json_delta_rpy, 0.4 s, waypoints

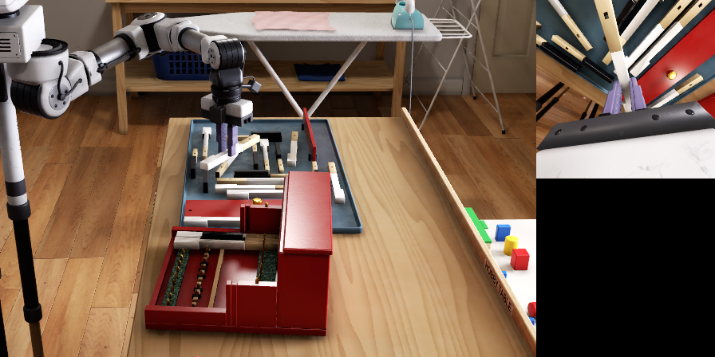R 653 -36 116, 1 0 -100, 82 -57 0, 15. Base. Camera 654 -1842 843, 5 91 -40, 100 -5 1

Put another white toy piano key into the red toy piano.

{"arm": {"position": {"x": -15.6, "y": -103.6, "z": 12.9}, "rotation": {"roll": -0.2, "pitch": -0.3, "yaw": -34.0}, "grip": 0.08}}
